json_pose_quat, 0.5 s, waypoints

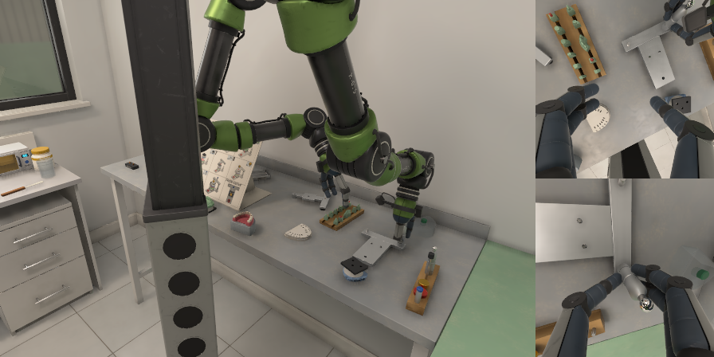R 517 49 47, 20 17 -96, 74 62 26, 11, tips 0 -11 145, 12 17 146, -12 16 146. L 345 149 151, 25 -7 -96, 8 -99 9, 69, tips 0 44 145, 12 -43 147, -12 -43 147. Base. Camera -89 -716 639, 22 88 -41, 97 -24 0
{"right": {"position": [0.517, 0.049, 0.047], "rotation": [0.058, 0.417, 0.899, 0.120], "gripper": 0.011, "thumb": [0.000, -0.011, 0.145], "index": [0.012, 0.017, 0.146], "middle": [-0.012, 0.016, 0.146]}, "left": {"position": [0.345, 0.149, 0.151], "rotation": [0.040, 0.990, 0.045, 0.126], "gripper": 0.069, "thumb": [0.000, 0.044, 0.145], "index": [0.012, -0.043, 0.147], "middle": [-0.012, -0.043, 0.147]}, "base": [0.000, 0.000, 0.000]}

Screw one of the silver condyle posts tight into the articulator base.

{"right": {"position": [0.516, 0.052, 0.048], "rotation": [0.092, 0.722, 0.680, 0.089], "gripper": 0.000, "thumb": [0.000, -0.002, 0.141], "index": [0.012, 0.009, 0.144], "middle": [-0.012, 0.011, 0.144]}, "left": {"position": [0.345, 0.150, 0.151], "gripper": 0.070, "index": [0.012, -0.043, 0.146], "middle": [-0.012, -0.043, 0.146]}}
